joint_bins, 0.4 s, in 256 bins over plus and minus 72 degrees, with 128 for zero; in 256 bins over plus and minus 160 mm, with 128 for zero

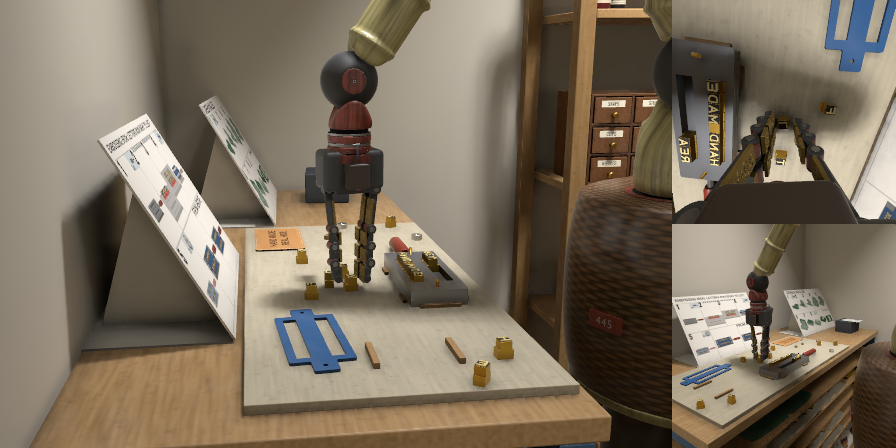R joints 21 19 35 92 0 35 -98, 546 -193 888, 0 0 -100, 98 -21 0, 26. Torso joints 240. Base. Camera 1088 713 1197, -48 -85 -22, -87 50 -1

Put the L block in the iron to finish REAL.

128 128 128 128 128 128 128 22 128 128 128 128
